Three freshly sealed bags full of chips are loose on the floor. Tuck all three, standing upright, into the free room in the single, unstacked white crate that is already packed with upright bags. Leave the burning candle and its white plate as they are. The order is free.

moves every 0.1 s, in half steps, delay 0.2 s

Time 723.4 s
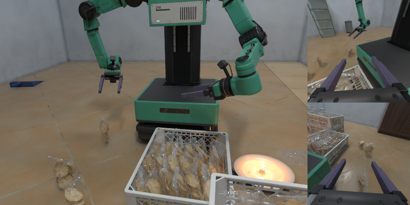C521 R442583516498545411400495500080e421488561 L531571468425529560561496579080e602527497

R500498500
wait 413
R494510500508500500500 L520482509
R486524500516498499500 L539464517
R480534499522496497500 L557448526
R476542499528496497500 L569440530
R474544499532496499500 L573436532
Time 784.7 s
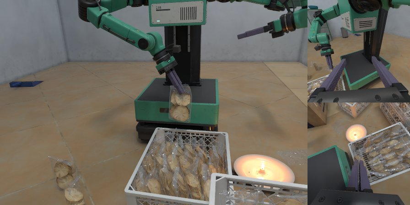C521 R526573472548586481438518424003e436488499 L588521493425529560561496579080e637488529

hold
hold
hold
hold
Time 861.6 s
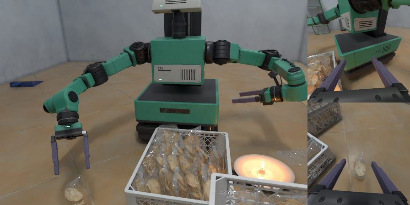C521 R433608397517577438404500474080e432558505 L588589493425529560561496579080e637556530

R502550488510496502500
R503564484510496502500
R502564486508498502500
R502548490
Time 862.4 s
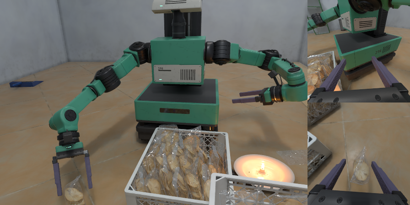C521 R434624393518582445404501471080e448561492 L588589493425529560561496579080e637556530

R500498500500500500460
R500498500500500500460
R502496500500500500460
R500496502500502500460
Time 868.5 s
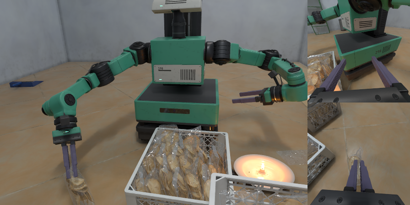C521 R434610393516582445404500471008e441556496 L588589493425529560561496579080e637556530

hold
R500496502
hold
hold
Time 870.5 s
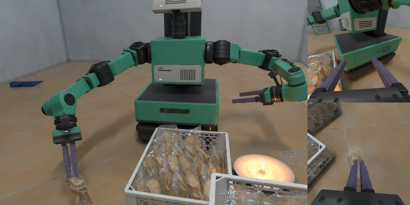C521 R434610393517582445404500471008e441556496 L588589493425529560561496579080e637556530

R565434536500484504500
R571428540500482504500
R573428540500482502500
R573428538500482502500
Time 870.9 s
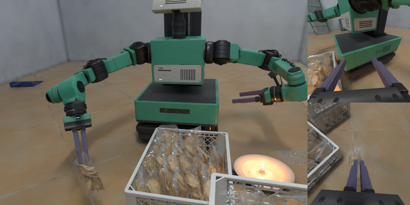C521 R445599399519582446407497463008e432553503 L588589493425529560561496579080e637556530

R573428540500480504500
R577434543502480504500
R583446545502478504500
R589462547500476504500
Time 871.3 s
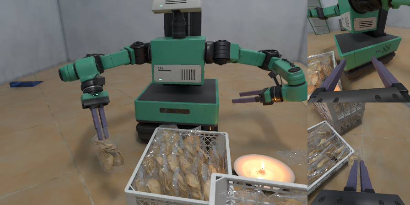C521 R460584407523582448413494451008e428547507 L588589493425529560561496579080e637556529

R592478551498476504500
R594488551498476504500
R596492551500476504500
R598494553500476504500
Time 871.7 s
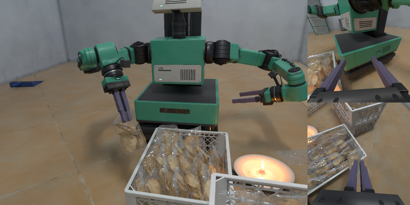C521 R479576417528583452423490437008e428544507 L588589493425529560561496579080e637556529

R596498553498474504500
R594500553496474504500e517490479
R594500553498476504500
R594498551498476504500
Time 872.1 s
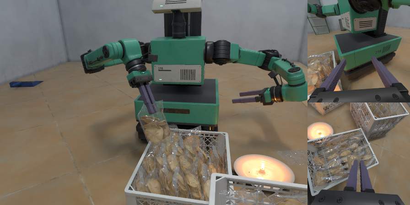C521 R497575427533583456434487426008e431544504 L588589493425529560561496579080e637556529

R594498551496476504500
R594500553496476504500
R594500553496476502500
R594500551496476502500
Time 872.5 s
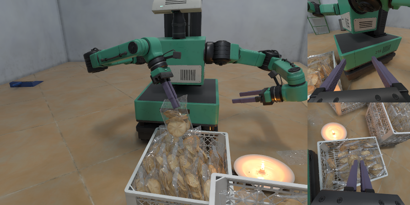C521 R518575438537584460449483416008e437542497 L588589493425529560561496579080e637556530

R592498553496476502500
R590498555496478502500
R584500557496478502500
R572500556496480502500
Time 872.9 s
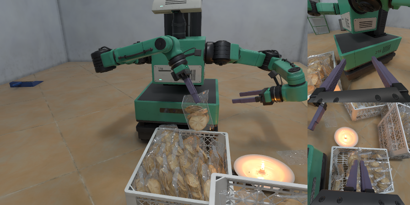C521 R541575451542584465467478408008e448540489 L588589493425529560561496579080e637556530

R558500552496482502500
R543502543496486500500
R527502533498492500500
R513500518500496500500
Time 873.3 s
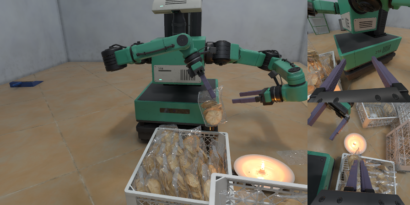C521 R557576463545584469481475405008e459538484 L588589493425529560561496579080e637556530

hold
R500498502500498498500
hold
hold
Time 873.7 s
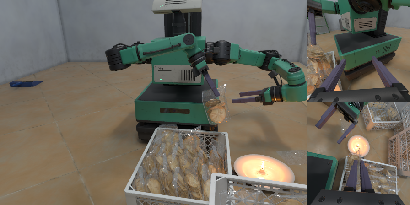C521 R561576467546584470485474405008e463537483 L588589493425529560561496579080e637556530

hold
hold
hold
hold
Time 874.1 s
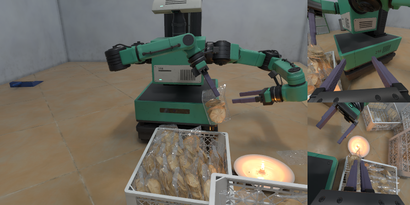C521 R561576468547583471486474404008e462538483 L588589493425529560561496579080e637556530

hold
hold
hold
hold
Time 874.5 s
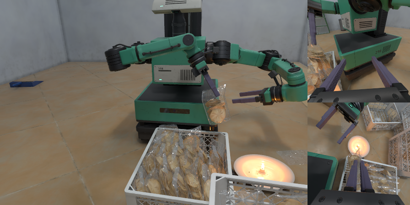C521 R561576468547583471486474404008e462538483 L588589493425529560561496579080e637556530

hold
hold
hold
hold
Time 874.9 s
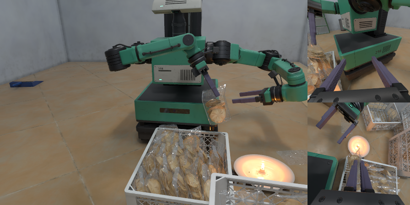C521 R561576468547583471486474404008e462538483 L588589493425529560561496579080e637556530

hold
hold
hold
hold
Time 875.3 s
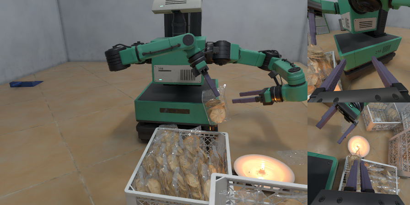C521 R561576468547583471486474404008e462538483 L588589493425529560561496579080e637556530

hold
hold
hold
hold
